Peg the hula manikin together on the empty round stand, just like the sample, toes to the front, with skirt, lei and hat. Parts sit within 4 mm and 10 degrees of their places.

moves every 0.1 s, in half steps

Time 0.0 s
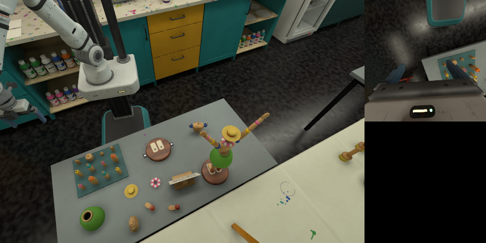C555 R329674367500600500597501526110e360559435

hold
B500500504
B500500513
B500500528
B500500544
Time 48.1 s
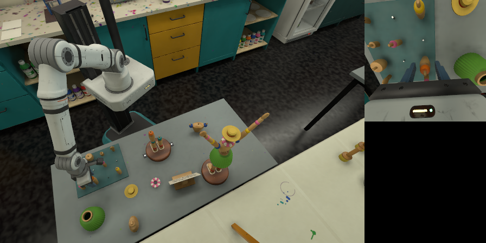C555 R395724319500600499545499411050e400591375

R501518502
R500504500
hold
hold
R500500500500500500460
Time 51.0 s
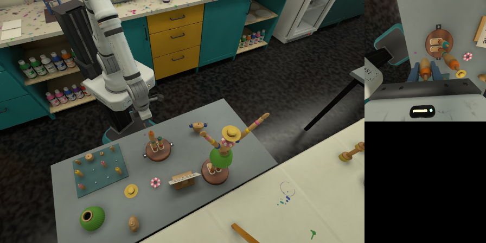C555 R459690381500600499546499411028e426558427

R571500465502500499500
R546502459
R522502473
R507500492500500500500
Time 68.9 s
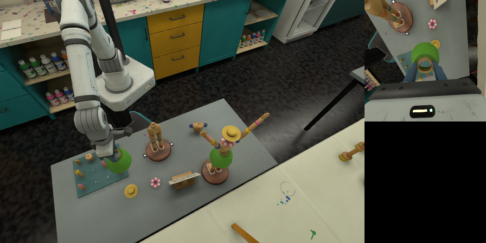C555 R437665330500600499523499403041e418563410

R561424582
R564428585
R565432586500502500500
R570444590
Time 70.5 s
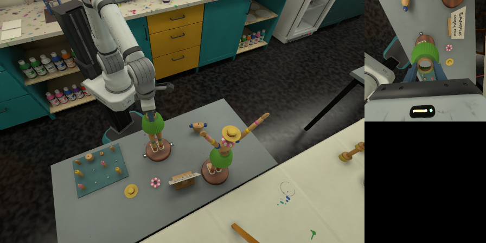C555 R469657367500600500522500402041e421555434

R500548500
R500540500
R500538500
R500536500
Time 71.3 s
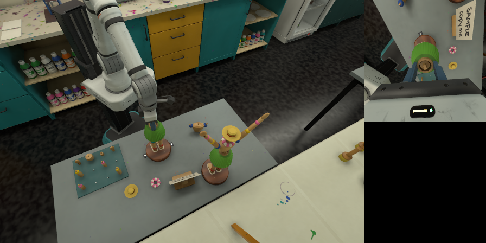C555 R469672367500600499522499402041e426557428

R500512500
R500510500
R500506500
hold
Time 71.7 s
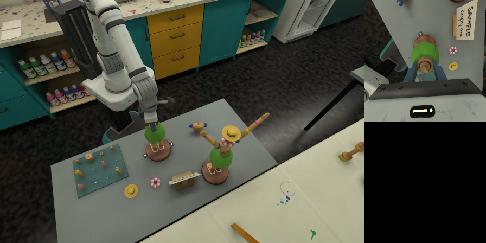C555 R469674367500600499522499402041e426558427

hold
R500500500
hold
hold
hold
R500500500500500500526
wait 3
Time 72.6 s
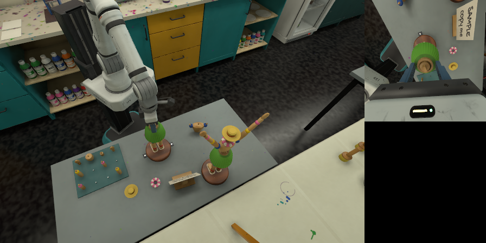C555 R469674367500600499522499402058e426558427

hold
hold
R503496500
R512486503500502500500
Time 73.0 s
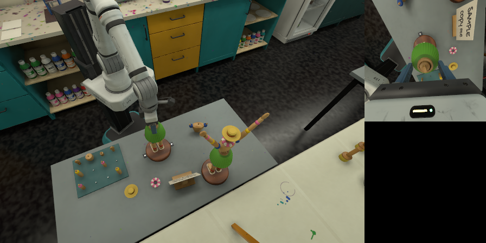C555 R469673367500600499522499402067e426558427

R533486510500504500500
R563506522500506500500
R587532533500508500500
R596552542500508500500
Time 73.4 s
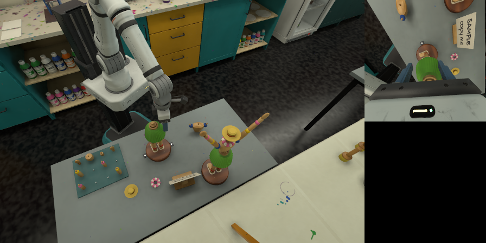C555 R481675371500600499518499402067e432559426

R594560549500506500500
R587566556500506500500
R582570560502506499500
R580572560502506499500
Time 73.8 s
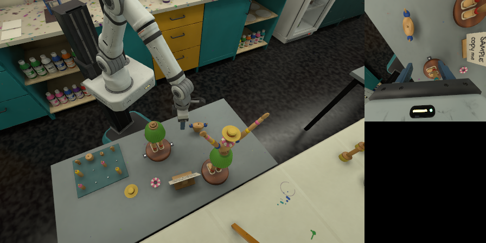C555 R503691384499600500512500401067e448566423

R578572561500506500500
R578572564499504498500
R574568559500504497500
R563556548
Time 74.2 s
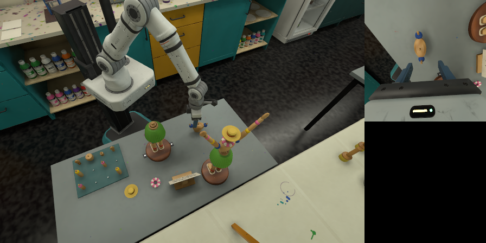C555 R519706397499600500509500400067e464575424

R546538533
R522518516
R505504503
hold
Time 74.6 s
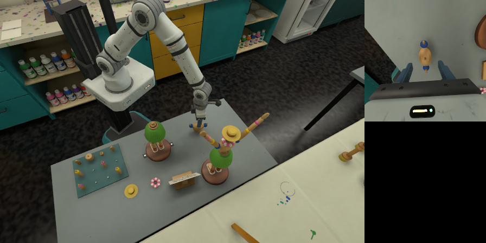C555 R524710400500600500509500400067e470580425

hold
R506518501
R508538501497500500500
R506550501
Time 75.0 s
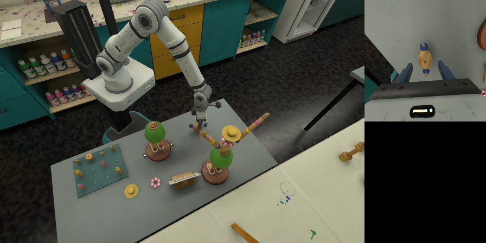C555 R525715400500600499509499400067e473582424

R501550502
R500546500
R500538500
R500520500
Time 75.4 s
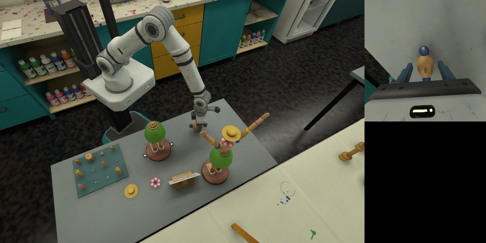C555 R525725401500600499509499400067e478588422

hold
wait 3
R499500498500500500460
R499500498500500500460
R500500500500500500460
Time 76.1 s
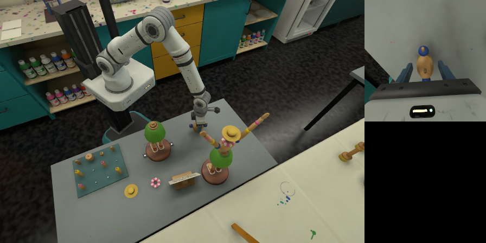C555 R525725400500600499509499400067e478589422

hold
R498500501500500500460
R498500501500500500460
R500500500500500500490
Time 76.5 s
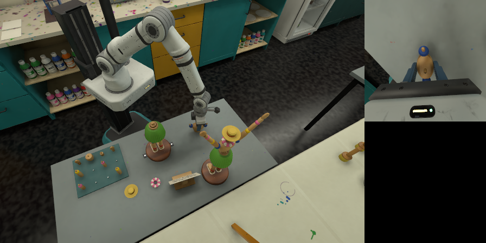C555 R525725400500600499509499400042e478589422

R500500500500500500490
R497488500500498500490
R493468498
R481446492500494500500
